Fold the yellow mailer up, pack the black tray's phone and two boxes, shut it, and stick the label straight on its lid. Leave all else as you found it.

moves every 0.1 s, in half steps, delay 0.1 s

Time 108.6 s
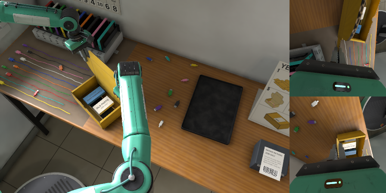C559 R471722382487598511427498432003e485663282 L424721435510598486428498431002e327645431

hold
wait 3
R494498494500518500500 L494500492500480500500
R487498489500540500500 L490500486502458501500
R477498486501564498500e504484489 L487498477502436501500e488480498
R471498486501580498500 L485500470502420501500e487470496
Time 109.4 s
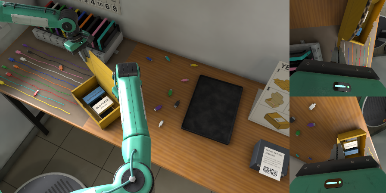C559 R470722381489599513418498443002e485662280 L423721434512599489439499421002e325644431

R464498488503590497500 L487500462503410497500e490462492
R461500491506592494500 L488502458506408494500e497460491
R458504495511588491500 L493504458508412488500e504462489
R459506497516584490500 L495506456509416484500
R461508498520580490500 L497510457509420480500e509502499
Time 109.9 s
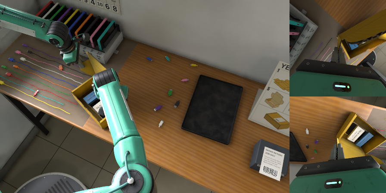C559 R461723378507598521402503519002e486656278 L420721425521597506514503401002e321634429

R462510500526578490500 L497514457509424473500e502548513
R462514500531568489500 L496518461512432468500e500568519
R465518497531554489500 L494522467516446465500e508556513
R471524491530536487500 L490526472521464461500
R476530484526516483500 L485532474529484461500
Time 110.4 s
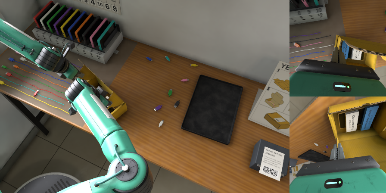C559 R451726378534589531434498575002e483656284 L419725415534588533572499431002e321642431

R479532481523504482500 L482538477533496464500
R482536484521500482500 L483540482532500466500e518568504
R487532487517496480500 L486538485528502473500e516564503
R494526487509492478500 L489532490526508485500e501568504
R497516491504492482500 L491524495518510495518e492554504
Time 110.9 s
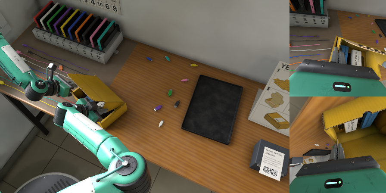C559 R446736374552569550437492577002e482665288 L415734410558556559574493433002e323661434

R497506495499496491500 L495516496508506501500
hold
hold
R499500497500500500500 L492490491
L475476479499504504500
